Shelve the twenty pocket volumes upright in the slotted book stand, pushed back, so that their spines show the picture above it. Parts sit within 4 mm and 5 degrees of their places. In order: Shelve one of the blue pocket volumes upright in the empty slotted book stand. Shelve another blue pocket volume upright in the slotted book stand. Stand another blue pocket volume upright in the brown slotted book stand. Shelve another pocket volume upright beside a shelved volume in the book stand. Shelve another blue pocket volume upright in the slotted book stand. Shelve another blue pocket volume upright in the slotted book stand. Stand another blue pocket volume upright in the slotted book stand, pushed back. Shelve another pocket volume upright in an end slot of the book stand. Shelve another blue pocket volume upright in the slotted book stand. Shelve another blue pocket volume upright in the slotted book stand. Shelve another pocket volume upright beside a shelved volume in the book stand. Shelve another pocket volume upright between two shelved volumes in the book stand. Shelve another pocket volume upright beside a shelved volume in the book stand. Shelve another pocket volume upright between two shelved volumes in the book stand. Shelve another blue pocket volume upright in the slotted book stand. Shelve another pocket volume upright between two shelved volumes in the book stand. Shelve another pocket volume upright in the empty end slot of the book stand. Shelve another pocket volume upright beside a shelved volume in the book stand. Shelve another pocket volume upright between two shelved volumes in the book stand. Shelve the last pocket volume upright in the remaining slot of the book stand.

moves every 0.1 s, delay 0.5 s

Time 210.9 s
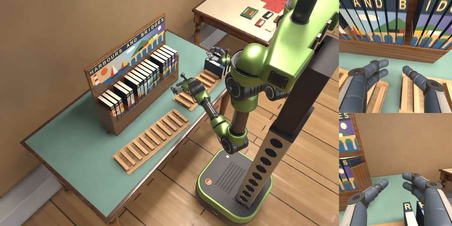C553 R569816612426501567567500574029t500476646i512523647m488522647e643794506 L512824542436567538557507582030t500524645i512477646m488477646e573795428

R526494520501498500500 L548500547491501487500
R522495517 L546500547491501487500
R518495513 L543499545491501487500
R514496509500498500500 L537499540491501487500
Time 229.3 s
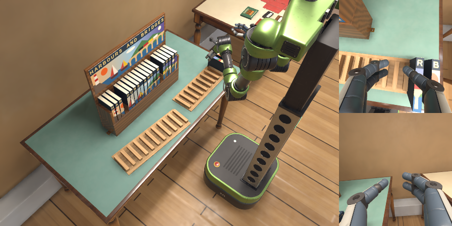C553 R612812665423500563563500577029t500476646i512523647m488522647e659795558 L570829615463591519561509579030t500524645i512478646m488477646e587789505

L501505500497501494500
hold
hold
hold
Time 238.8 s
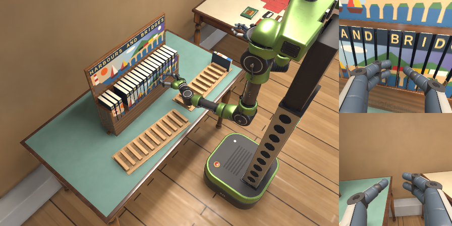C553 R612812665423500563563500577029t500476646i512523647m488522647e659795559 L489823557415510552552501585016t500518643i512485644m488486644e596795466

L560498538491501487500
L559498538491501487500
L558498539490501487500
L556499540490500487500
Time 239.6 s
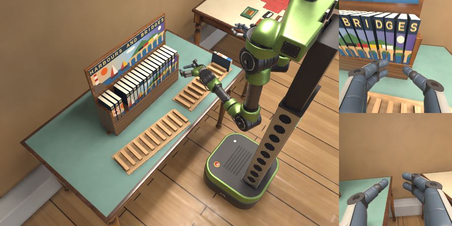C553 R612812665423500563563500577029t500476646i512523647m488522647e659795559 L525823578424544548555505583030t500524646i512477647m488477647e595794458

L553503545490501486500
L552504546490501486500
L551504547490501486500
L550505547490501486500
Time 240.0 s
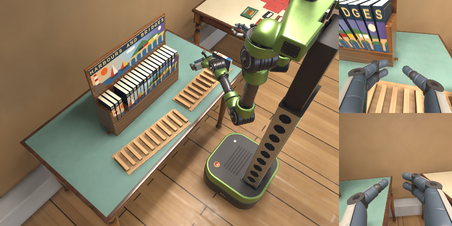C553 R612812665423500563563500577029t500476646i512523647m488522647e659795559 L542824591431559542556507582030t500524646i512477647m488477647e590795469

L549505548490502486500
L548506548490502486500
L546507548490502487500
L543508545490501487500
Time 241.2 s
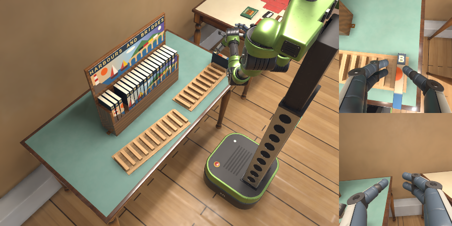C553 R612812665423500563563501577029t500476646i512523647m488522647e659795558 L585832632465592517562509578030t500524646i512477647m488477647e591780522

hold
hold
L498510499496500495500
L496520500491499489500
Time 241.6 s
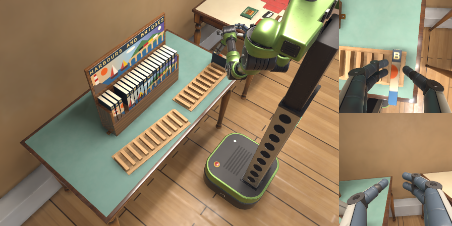C553 R612812665423500563563500577029t500476646i512523647m488522647e659795558 L586834633473596512563508577030t500524646i512477647m488477647e590777526

L496526501488499486500
L497524501488499485500t500496500i500504500m500505500
L498518499492499489500t500495500i500510500
L499511498t500495500i500505500m500506500
L500506498t500495500i500502500m500506500
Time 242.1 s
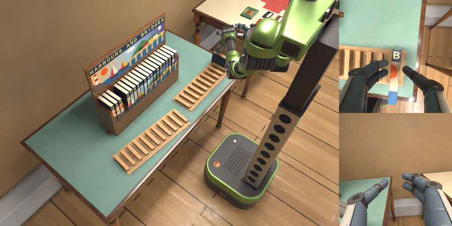C553 R612812665423500563563500577029t500476646i512523647m488522647e659795558 L586837633478597508563508577030t500524646i512477647m488477647e588775528

Lt500499499i500502499m500501499
L500500498t500491496i500509497m500507497
L500496498t500483492i500516494m500514494
L501485498501500502500t500477490i500519493m500518493
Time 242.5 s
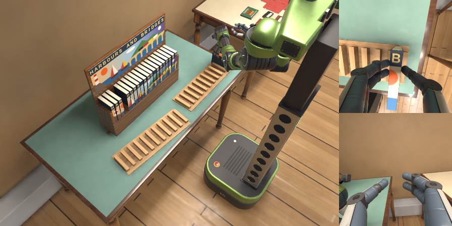C553 R612812665423500563563500577029t500476646i512523647m488522647e659795558 L585844633490599497564508577022t500520646i512482647m488481647e585768536

L501470498503500504500
L500457497505500506500i500519493m500518493
L498451493506500508500
L492449485507500509500
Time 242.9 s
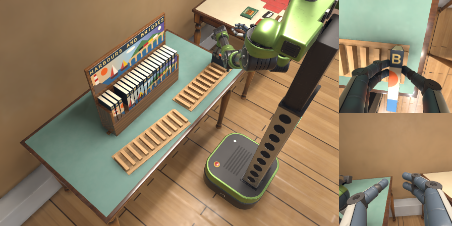C553 R612812665423500563563500577029t500476646i512523647m488522647e659795558 L585845633491600497564508577019t500519645i512482647m488482646e585768537

L484451476508500509500
L475456464508499510500
L467460455508499510500
L462465449507500510500
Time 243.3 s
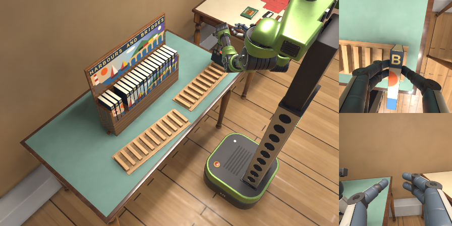C553 R612812665423500563563500577029t500476646i512523647m488522647e659795558 L585834633486599502563508577018t500518644i512483646m488483646e586773532

L460468446507500510500
L460472445507500510500
L459475445507499511500
L459479445507500511500
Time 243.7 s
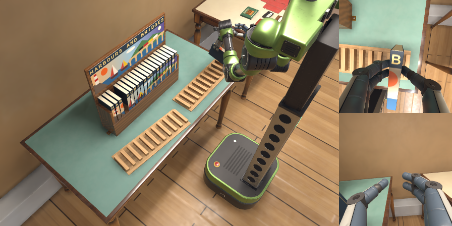C553 R612812665423500563563500577029t500476646i512523647m488522647e659795558 L578820624475596511562507578018t500518644i512483646m488483646e586781519

L459481446508500511500
L459484446508500510500
L460486446508499510500
L460488446507499510500
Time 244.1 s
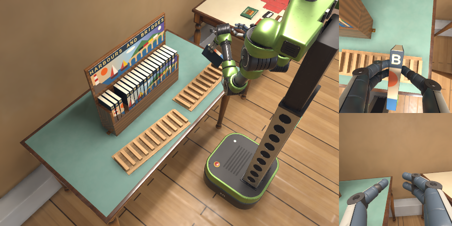C553 R612812665423500563563500577029t500476646i512523647m488522647e659795558 L565811608465592519562507578018t500518644i512483647m488483646e585789504

L460490446507499511500
L460492446508500511500
L460494445508500511500
L460496445508500511500
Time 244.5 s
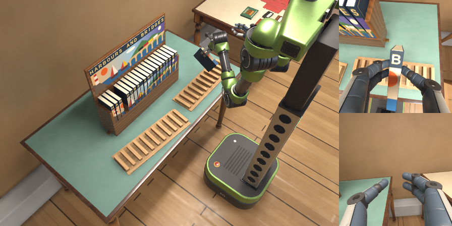C553 R612812665423500563563500577029t500476646i512523647m488522647e659795558 L552805592456585527561506579018t500518644i512483647m488483646e585794487

L460497446508499510500
L460498446508499510500
L460499446508499510500
L461500446508499511500
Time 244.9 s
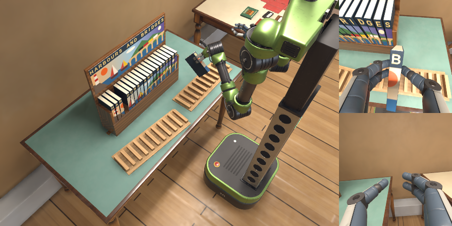C553 R612812665423500563563500577029t500476646i512523647m488522647e659795559 L539803575447577534560506580018t500518644i512483647m488483646e589795471

L461501446508499511500
L461502446508499511500
L460503446508499511500
L460504446508499511500
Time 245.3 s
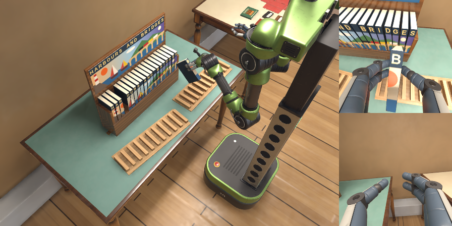C553 R612812664423500563563500577029t500476646i512523647m488522647e659795559 L525802559439568541559505580018t500518644i512483647m488483646e599794459

L460504446508499511500
L460505446508499511500
L460505447508499511500
L460505447508500511500
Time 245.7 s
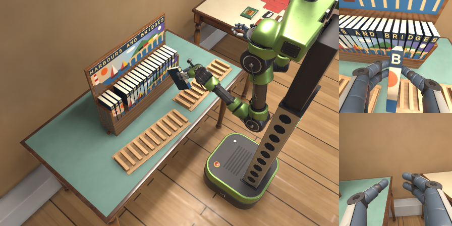C553 R612812664423500563563500577029t500476646i512523647m488522647e659795559 L512803542432557546559504581018t500518644i512483647m488483646e610792457

L460506446508500511500
L460506446508499511500
L460506446508499510500t500480491i500520491
L460506446508499510500
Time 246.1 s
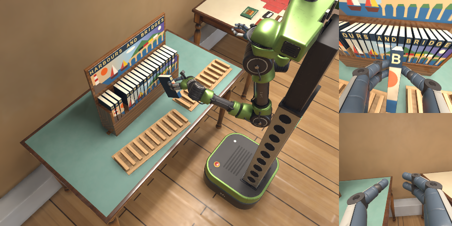C553 R612812665423500563563500577029t500476646i512523647m488522647e659795559 L499805526426545551558504581018t500518644i512483647m488483646e613792465

L460506446508499510500
L460506446508499510500
L461506447508499511500
L463506451508499511500
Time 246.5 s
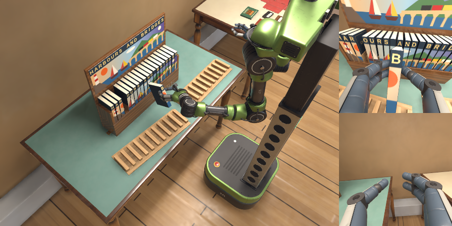C553 R612812665423500563563500577029t500476646i512523647m488522647e659795559 L486806510422531554558503582018t500518644i512483647m488483646e605794472

L467506457508499510500
L475505469508499510500
L482504481508499510500
L485504495508500510500
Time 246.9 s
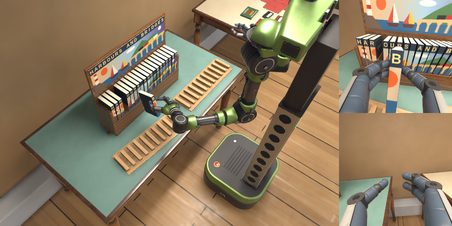C553 R612812664423500563563500577029t500476646i512523647m488522647e659795559 L473809493419518556557502582018t500518644i512483647m488483646e591795471

L485504505508500510500
L486503509507500508500
L488502509505499507500
L493501506
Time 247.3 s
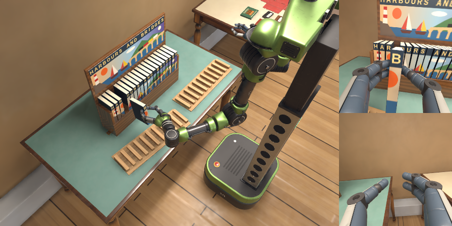C553 R612812664423500563563500577029t500476646i512523647m488522647e659795559 L463810482418504557557501582018t500518644i512483647m488483646e579795466

hold
L500499501501500501500
L501499500
hold
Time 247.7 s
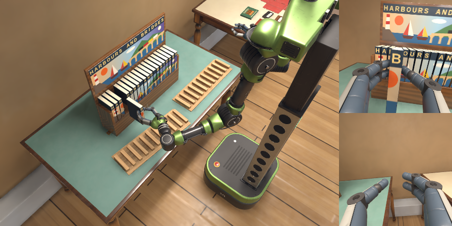C553 R612812664423500563563500577029t500476646i512523647m488522647e659795559 L459811484418491556557500582018t500518644i512483647m488483646e573794465

hold
hold
hold
L502498500
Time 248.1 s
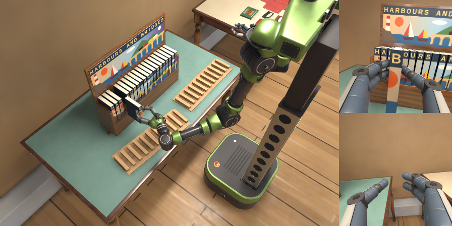C553 R612812664423500563563500577029t500476646i512523647m488522647e659795558 L458812485418489556556499583018t500518644i512483647m488483646e572794465

hold
hold
L501498500501500501500
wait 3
L500499500
L498499501
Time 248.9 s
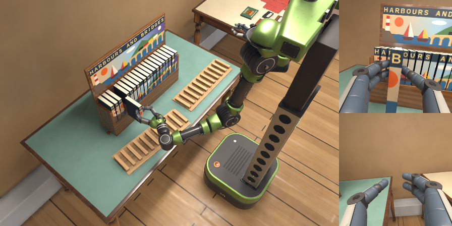C553 R612812664423500563563500577029t500476646i512523647m488522647e659795559 L458812485418489556556499583018t500518644i512483647m488483646e572794465

L492498506
L487498511
L488498510501500500500
hold
hold
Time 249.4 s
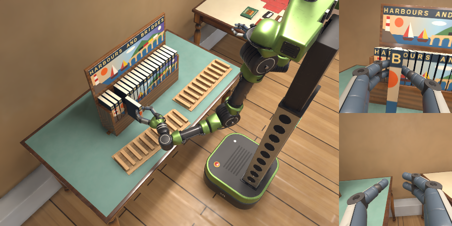C553 R612812664423500563563500577029t500476646i512523647m488522647e659795559 L457812485418489556557499582018t500518644i512483647m488483646e572794465

hold
hold
L490500510
L477503519500500500500
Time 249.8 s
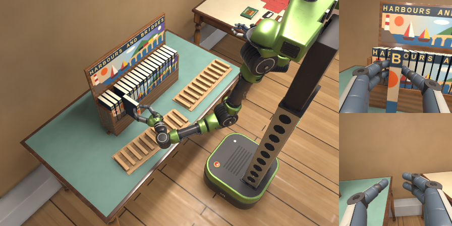C553 R612812664423500563563500577029t500476646i512523647m488522647e659795559 L454812488418489556557499582018t500518644i512483647m488483646e569793465

L466504528
L461505531t500485494i500515494m500514495
L468505527t500495498i500505498m500505498
L478503519t500501500i500499500m500499500
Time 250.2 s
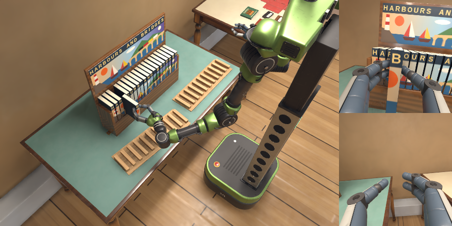C553 R612812664423500563563500577029t500476646i512523647m488522647e659795558 L453812489418489556556498583018t500518644i512483647m488483646e568793464

L489501510t500502500i500498500m500498500
L498501502499500500500t500502500i500497500m500497500
L510505492498499498500t500503500i500497500m500497500
L518509484497498497500i500497500m500497500
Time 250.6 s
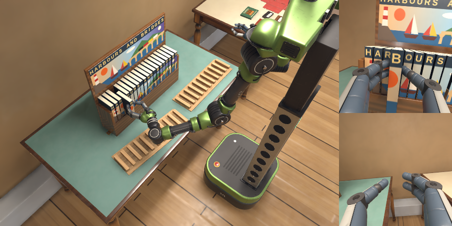C553 R612812664423500563563500577029t500476646i512523647m488522647e659795559 L442814498418489556557498582019t500519645i512483647m488483646e557790465

L515514478495496493500
L505516478493495491500i500497500m500498500
L494516485494495492500i500498500
L487515494t500499500
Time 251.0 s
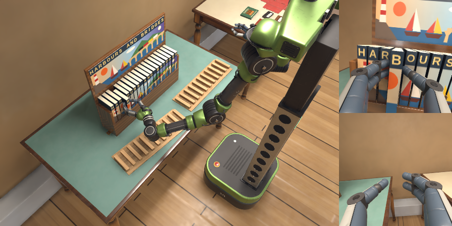C553 R612812664423500563563500577029t500476646i512523647m488522647e659795558 L439814500418489556556499583025t500522645i512480647m488480646e555789465

L479510505
L474507513t500496500
L477503512t500494499
L486502506t500497499i500502499
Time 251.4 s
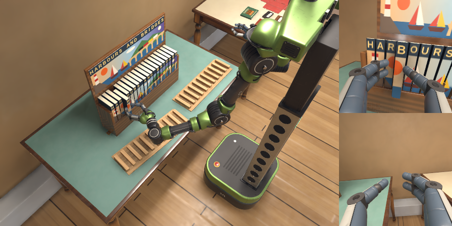C553 R612812664423500563563500577029t500476646i512523647m488522647e659795558 L442819493415499553553500585031t500525645i512477647m488477646e560790464

L502500494t500494499i500504499m500503500
L516497483499500500500t500490498i500506499m500505499
L530493472500502500500t500485496i500509498m500508498
L541489466500504501500t500489497i500506498m500507498
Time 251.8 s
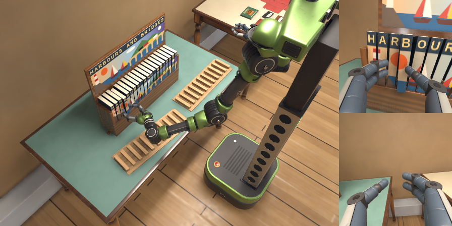C553 R613812665423500563563500577029t500476646i512523647m488522647e659795559 L437822496415501552552500585035t500529646i512476647m488477646e553788464

L544487465500505501500t500503501i500495501m500495501
L542486467500505501500t500507503m500493502
L536486472500505501500
L530486477501506501500
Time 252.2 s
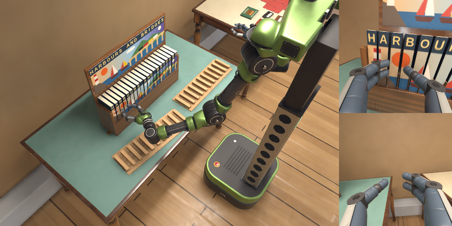C553 R612812664423500563563500577029t500476646i512523647m488522647e659795559 L439821493415502552552500585022t500521644i512482646m488482645e557789464

L523487481501506501500
L518487485501505501500
L512489489500504501500
L508490494500504501500
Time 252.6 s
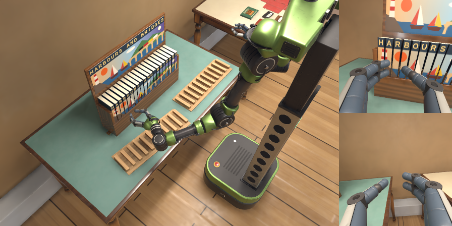C553 R612812664423500563563500577029t500476646i512523647m488522647e659795558 L452817482418501557557500582028t500523645i512478646m488478646e566792462

L505493497
hold
hold
L501499499
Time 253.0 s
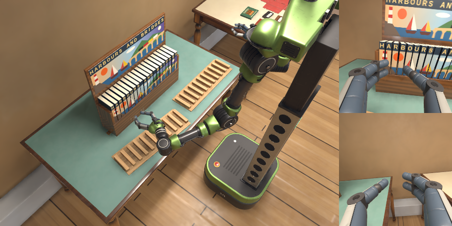C553 R612812664423500563563500577029t500476646i512523647m488522647e659795559 L458814477421500561561500579030t500524646i512478647m488477647e569793462

hold
hold
hold
hold
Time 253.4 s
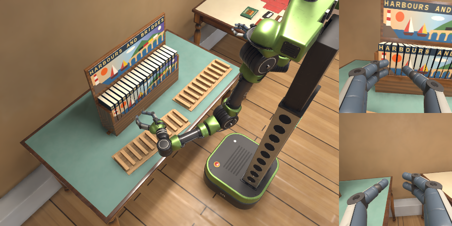C553 R612812664423500563563500577029t500476646i512523647m488522647e659795559 L459812476422500563563500578030t500524646i512478647m488477647e569793461

hold
hold
hold
hold
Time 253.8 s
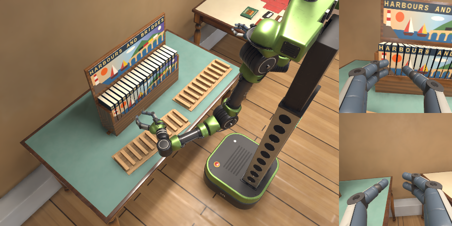C553 R612812664423500563563500577029t500476646i512523647m488522647e659795559 L459812476423500563563500577030t500524646i512478647m488477647e569792461

hold
hold
hold
hold
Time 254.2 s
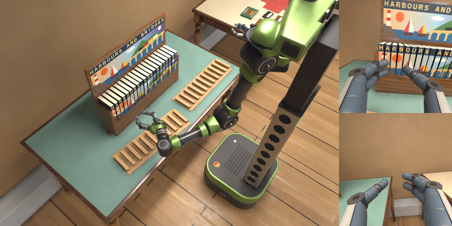C553 R612812664423500563563500577029t500476646i512523647m488522647e659795559 L459812476423500563563500577030t500524646i512478647m488477647e568792461

done
